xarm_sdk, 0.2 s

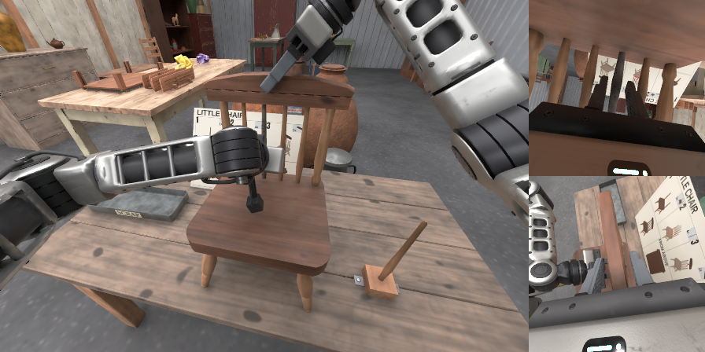R 528 30 1025, 8 64 -77, 99 -12 0, 42. L 521 46 849, 80 -9 -59, 12 99 1, 30. Base. Head 5 38. Camera 126 8 1112, 79 7 -62, 9 -100 0
right.set_servo_cartesian([528.5, 30.4, 1025.3, -179.8, -39.8, 82.8])
right.set_gripper_position(324)
left.set_servo_cartesian([521.0, 45.5, 848.8, 179.5, 53.8, 172.7])
left.set_gripper_position(230)
base.move(0.0, 0.0, 0.0)
head.move(5.1, 38.0)

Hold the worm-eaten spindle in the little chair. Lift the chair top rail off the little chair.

right.set_servo_cartesian([528.6, 30.5, 1012.5, -179.8, -39.9, 82.8])
left.set_servo_cartesian([529.2, 45.0, 841.9, 179.6, 53.9, 172.7])
head.move(5.2, 37.9)
